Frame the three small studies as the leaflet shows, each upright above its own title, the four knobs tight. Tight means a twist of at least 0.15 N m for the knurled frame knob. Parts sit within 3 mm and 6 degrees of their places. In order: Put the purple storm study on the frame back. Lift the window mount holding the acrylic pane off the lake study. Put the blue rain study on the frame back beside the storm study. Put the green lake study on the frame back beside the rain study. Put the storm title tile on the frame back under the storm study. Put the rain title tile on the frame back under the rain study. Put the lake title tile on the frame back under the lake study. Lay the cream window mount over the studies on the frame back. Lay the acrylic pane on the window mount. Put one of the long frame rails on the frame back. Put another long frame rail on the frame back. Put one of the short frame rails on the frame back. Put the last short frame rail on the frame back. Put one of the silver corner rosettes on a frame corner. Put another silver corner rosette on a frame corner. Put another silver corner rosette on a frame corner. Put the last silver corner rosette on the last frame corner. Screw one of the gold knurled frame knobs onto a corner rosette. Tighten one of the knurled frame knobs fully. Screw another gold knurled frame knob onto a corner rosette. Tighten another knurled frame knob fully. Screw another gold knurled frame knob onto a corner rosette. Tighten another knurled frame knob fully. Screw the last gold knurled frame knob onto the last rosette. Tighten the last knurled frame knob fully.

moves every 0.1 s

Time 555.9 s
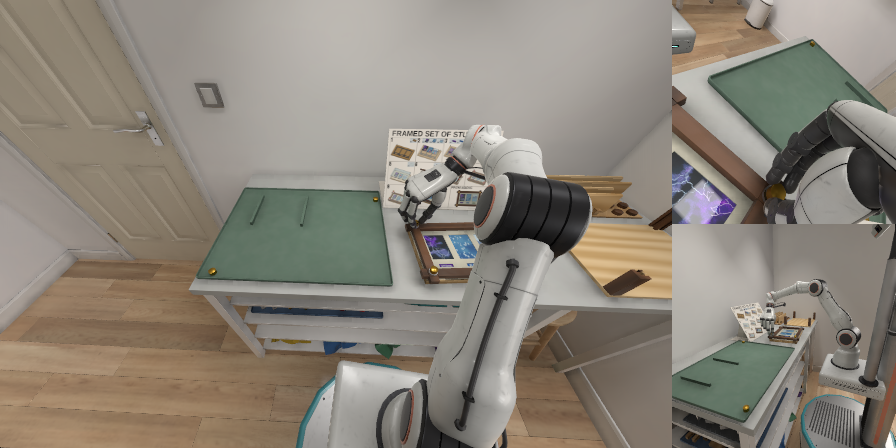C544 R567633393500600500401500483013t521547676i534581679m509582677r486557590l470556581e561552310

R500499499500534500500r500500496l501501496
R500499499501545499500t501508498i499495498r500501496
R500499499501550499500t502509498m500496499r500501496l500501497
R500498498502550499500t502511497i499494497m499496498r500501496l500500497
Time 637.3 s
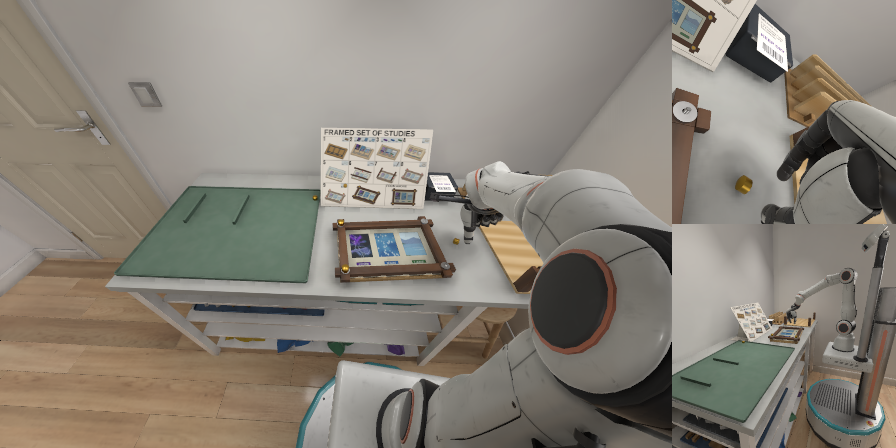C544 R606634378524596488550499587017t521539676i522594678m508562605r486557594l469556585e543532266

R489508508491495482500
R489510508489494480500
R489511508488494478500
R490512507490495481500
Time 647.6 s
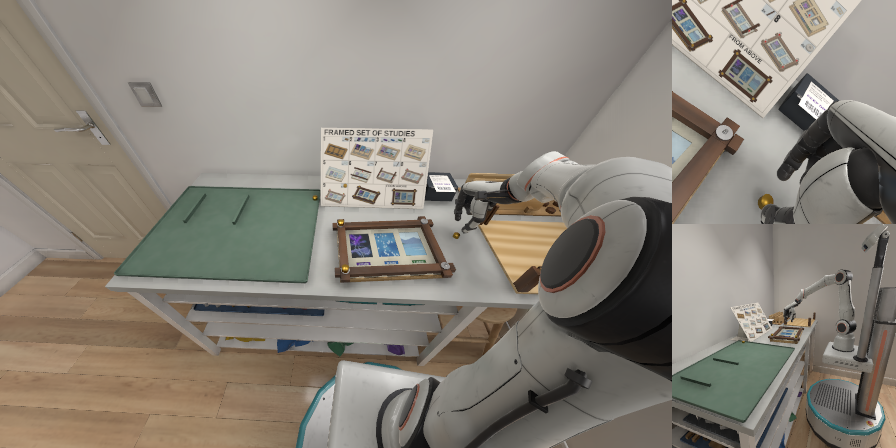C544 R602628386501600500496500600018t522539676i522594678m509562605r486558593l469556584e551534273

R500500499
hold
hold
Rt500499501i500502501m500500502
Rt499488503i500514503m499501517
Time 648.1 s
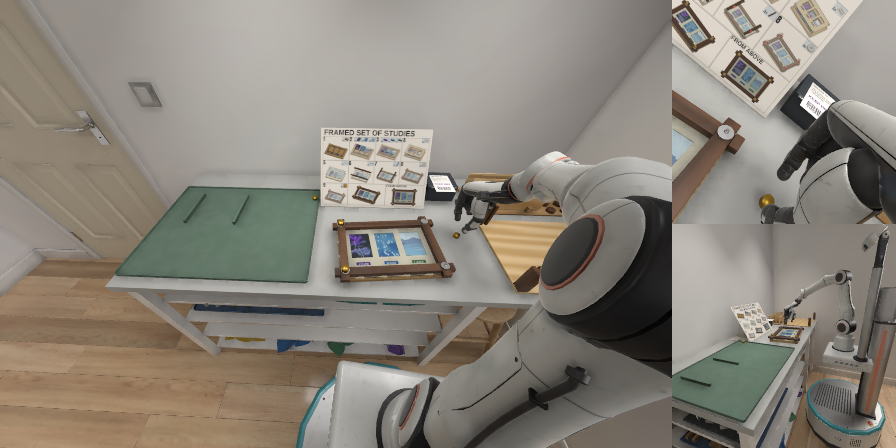C544 R602629386500600500496500600018t522538677i522595678m509562605r486558593l469556584e551534274

Rt499469503i501533503m498515545
Rt500459500i506542499m497554564
Rt501460496i509535496m499581551
Rt501475495i508521496m502568523
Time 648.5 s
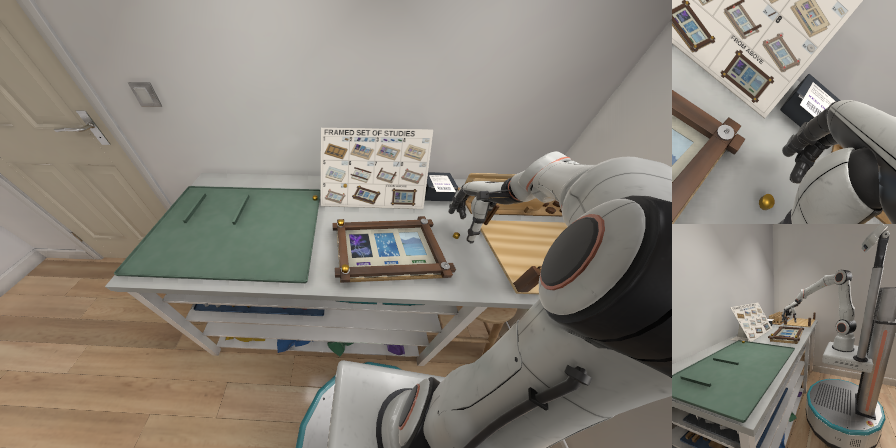C544 R602629386500600500496500600109t521496678i528639679m506613675r486558593l469556584e551534274

Ri506509498m503532502
Rm502511499
hold
hold
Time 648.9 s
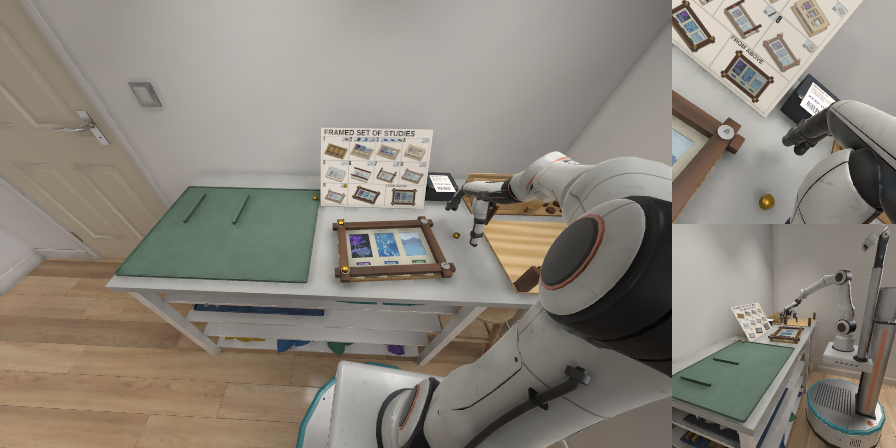C544 R602629386500600500496500600136t522484675i533648677m509649678r486558593l469556584e551534274

hold
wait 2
R500499500500499500500t500512502i500495501m500494500
R500500500500498500500t500517502i500489501m500489500
R501501500500496500500t500516501i500488500m500488500
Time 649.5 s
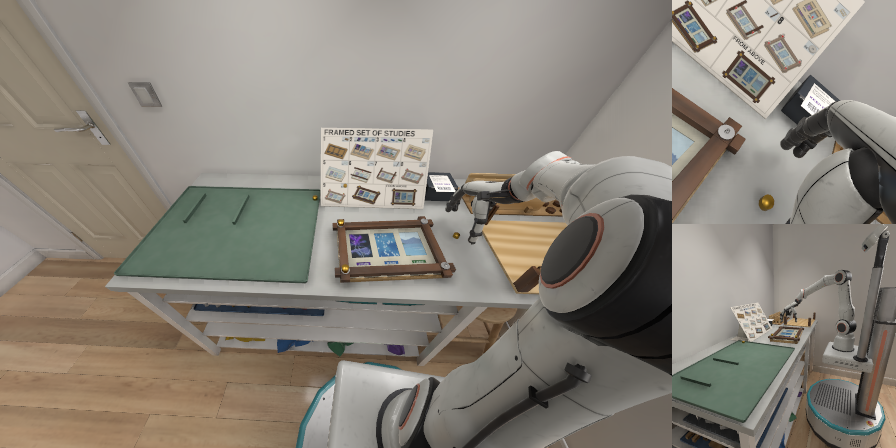C544 R602629386500600500494500600120t522498677i533639679m509641678r486558593l469556584e551534274

R502501500500494500500t500511500i500490500m500488500
R502501500500492500500t500511500i500489500m500488500
R502502501501492500500t500514500i500488500m500488500
R502502501500492500500t500513500i500489500m500488500
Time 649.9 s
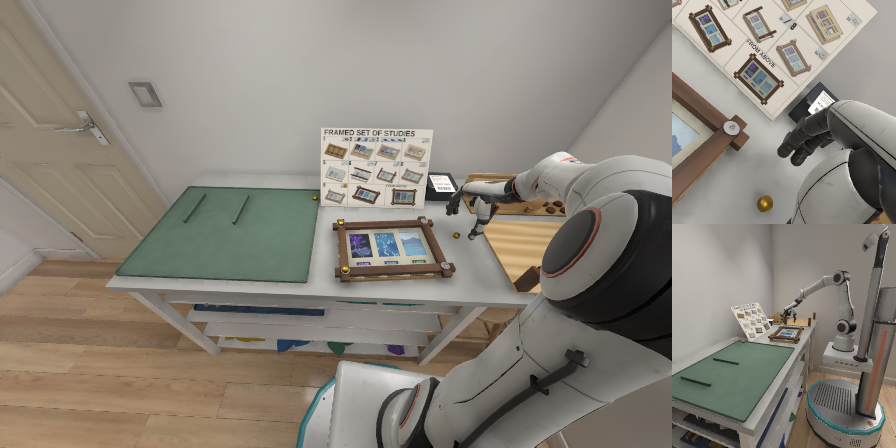C544 R603630386501600500482500598089t522514677i533624678m509625678r486558593l469556584e554535277

R502503501500492501500t500510500i500489500m500488500
R502502501500491501500t500509500i500489500m500488500
R502502500500491500500t500508500i500489500m500488500
R502502500500492500500t500508500i500488500m500488500
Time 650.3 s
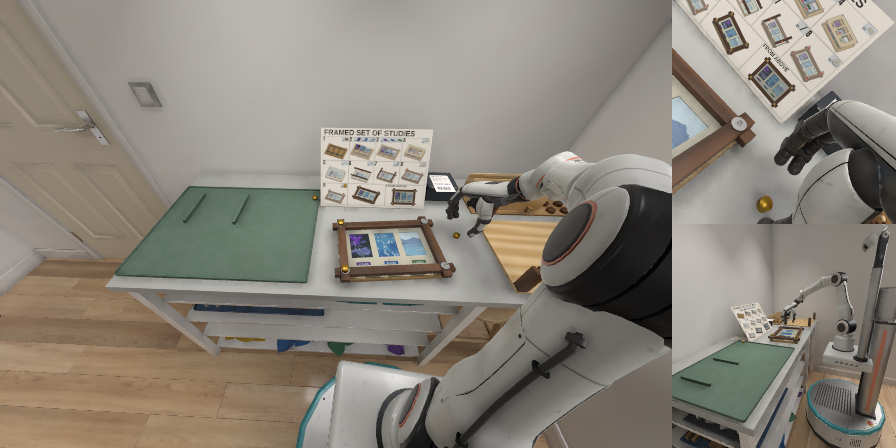C544 R604631387500600500469500595063t522525677i533610678m509609678r486558593l469556584e557536280

R502502501500492500500t500509500i500488500m500488500
R502502501500491500500t500509500i500488500m500489500
R502502501500491501500t500503500i500494500m500495500
R502502500500492501500t500503500i500496500m500497500
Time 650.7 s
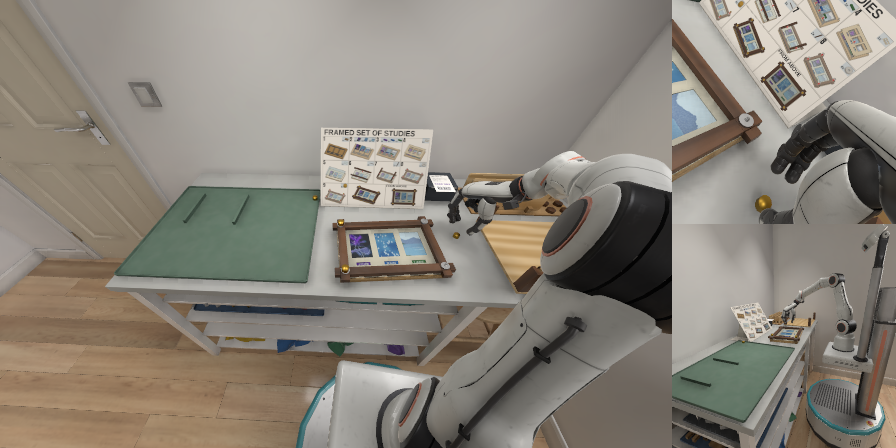C544 R605632388500600500457500590043t522533677i533597678m509598678r486558593l469556584e561538284

R501502501500492500500
R501501501500492500500t500506499i500496499m500497499r500500499l501500499
R501502501500492500500t500501500i500499500m500499500r500499501l501499501
R502502500500491500500t500501500i500501500
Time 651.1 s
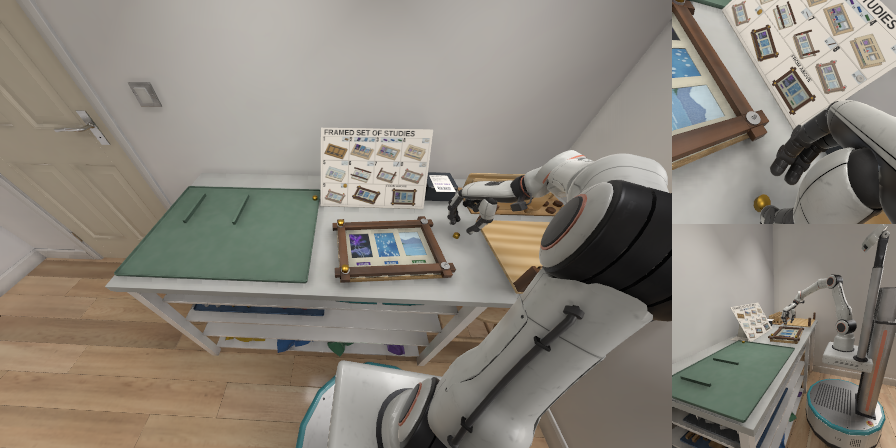C544 R605633388501600500447500585036t522537676i533594678m509596677r486557593l470556584e564540287

R502502500500491501500r500500501l500500501
R502502501500493501500
R502501501499494500500
R500500500499495500500
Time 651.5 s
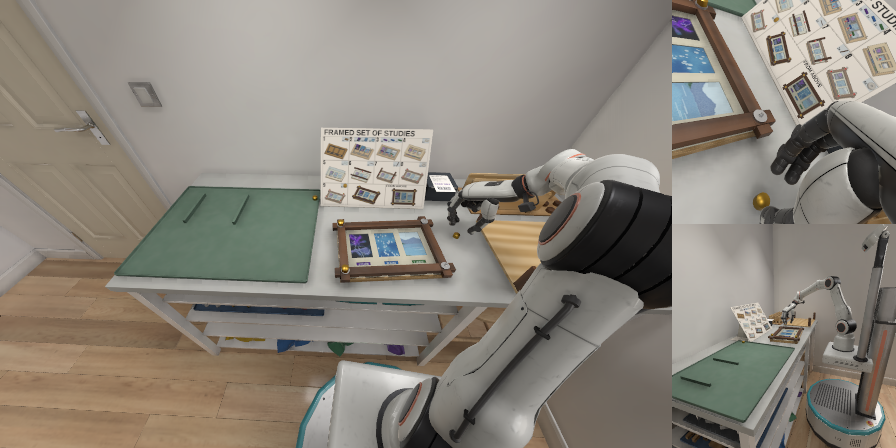C544 R606634389500600500437500577038t522536677i533596678m509596678r486557594l470556585e567543291

R500500500500497500500
hold
R500500499
R500502499
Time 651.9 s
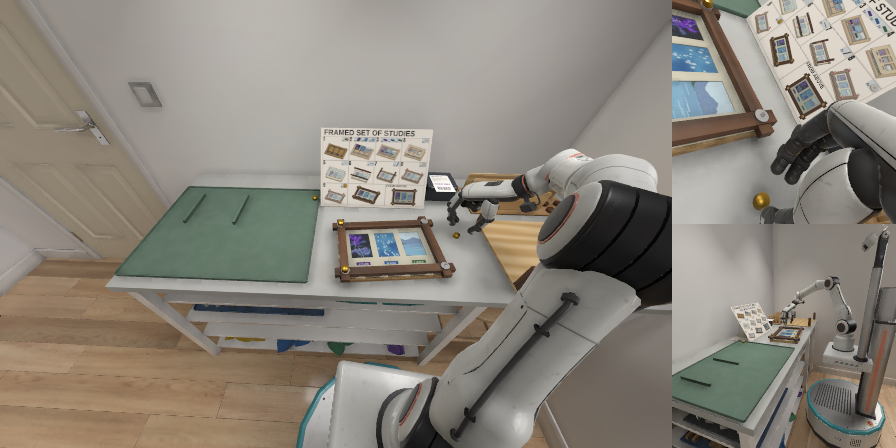C544 R606634389500600500435500576038t522536677i533596678m509596678r486557594l470556585e568543292

R499505499
R499510499
R499514499
R500516499
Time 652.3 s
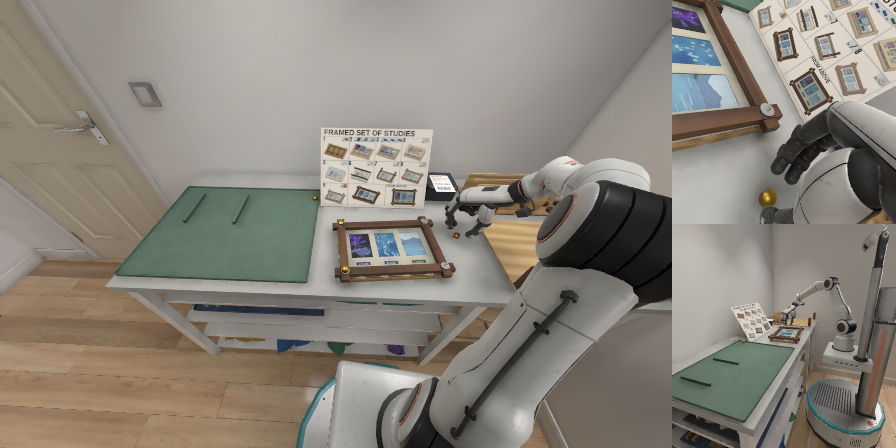C544 R606640389500600500435500576038t522536677i533596678m509596678r486557594l470556585e569544292

R500514499
R499513498
R499511498
R500507499
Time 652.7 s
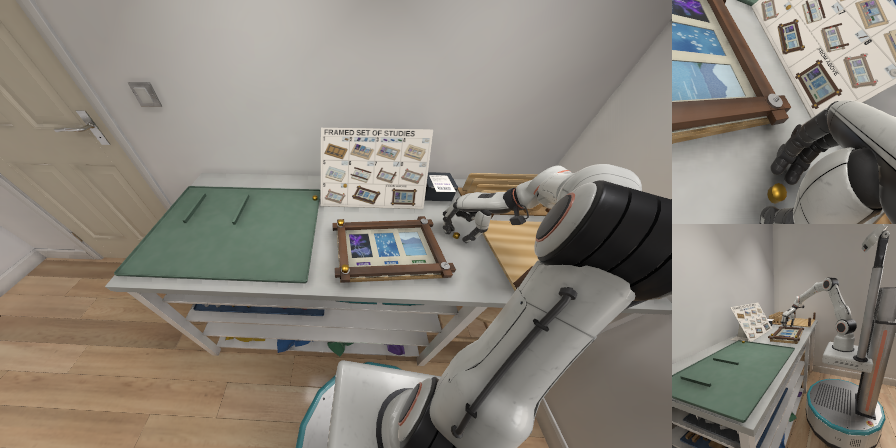C544 R606645389500600500435500576038t522536677i533596678m509596678r486557594l470556585e570545294

R500503500
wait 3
Rt499504500i500497500m500497500
R500499499t499506500i500495500m500495500
Rm500495500
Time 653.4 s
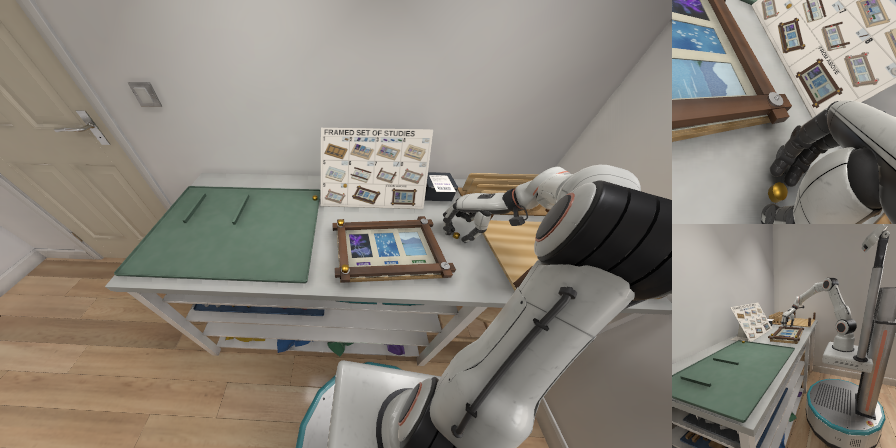C544 R606646389500600500435500576030t521540677i533593678m509592678r486557594l470556585e570545294

Rt500505500i500495500m500495500
Rt500505500i500495500m500495500
Rt500505500i500495500m500495500
Rt500506500i500495500m500495500
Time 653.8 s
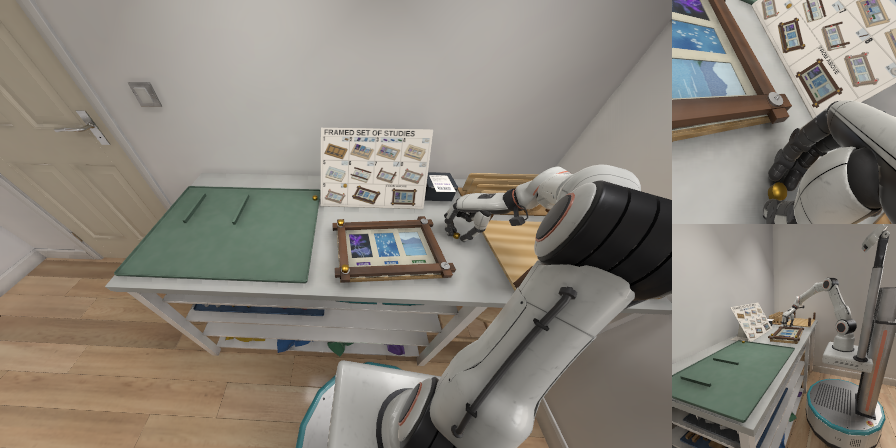C544 R606646389500600500435500576019t521546677i533587678m509586678r486557594l470556585e570545294

Rt500506500i500495500m500495500
Rt500506500i500495500m500495500
Rt500501499i500494500m500500499
Ri500497500
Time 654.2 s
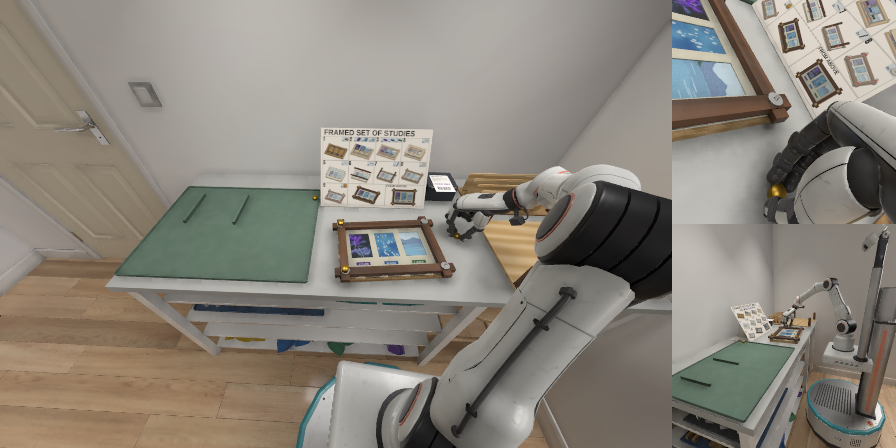C544 R606646389500600500435500576014t521547677i534581679m509585678r486557594l470556585e570545294

Rt500509498i500498499m500496498r500500499l500500499
Rt501514497i499498498m500493498r500500496l501500496
Ri499497498l501501496
Rr500500496l501501496
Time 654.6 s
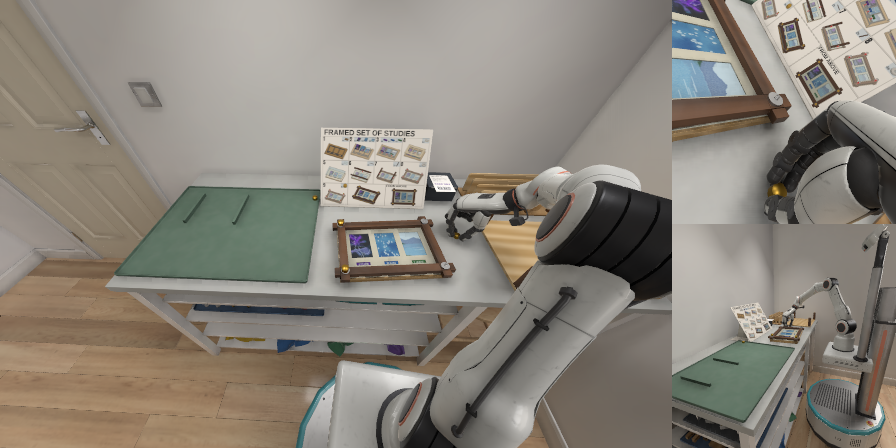C544 R606646389500600500435500576012t521549677i534582678m509584678r486557590l470556581e570545294

R499498499i499495499m500493498r500500496l501501496
R499494499r500500496
R499485499r500501496l500501497
R500475500r500501496l500501497
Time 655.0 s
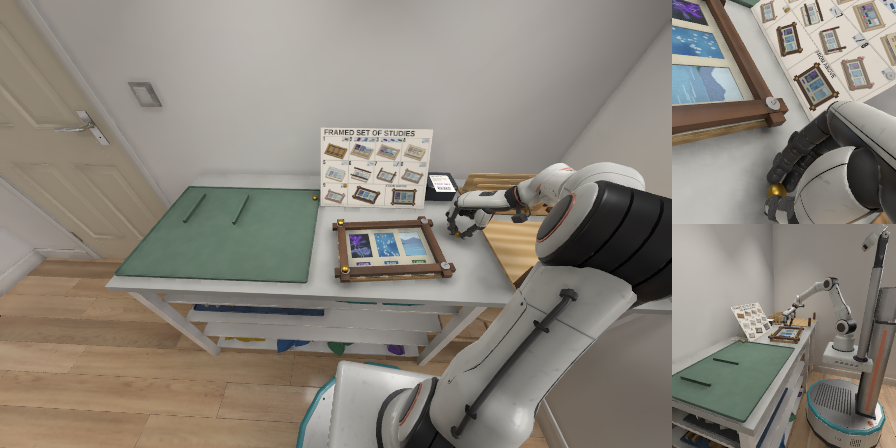C544 R606641389500600500435500576012t521549677i534581678m509584679r486558585l470557577e569544293

R500465500
R500461499t501511497i499496498r499501496l500501497
R500466499
R500478499t501513496i499495498m499492496r499501497l500501498
